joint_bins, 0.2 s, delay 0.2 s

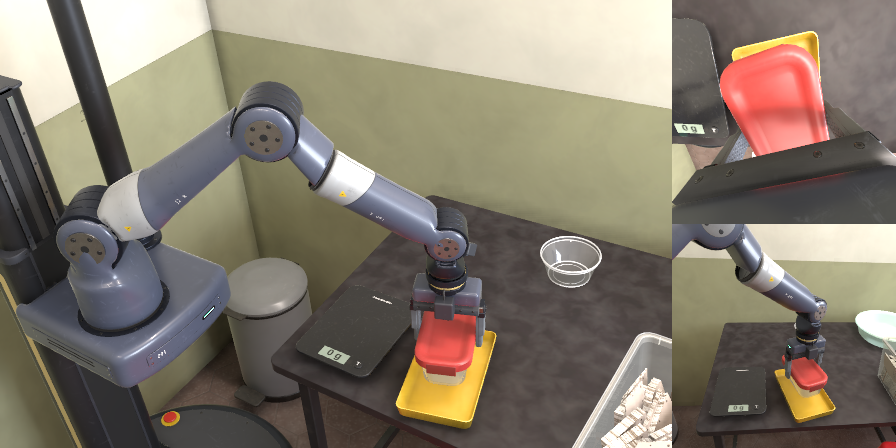R joints -30 66 60 0 54 100, 555 290 99, -1 0 -100, 94 34 -1, 97. Torso joints 491. Camera 1042 -586 1069, -51 64 -58, 82 56 -11

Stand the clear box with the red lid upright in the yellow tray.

128 128 129 129 126 130 209 128
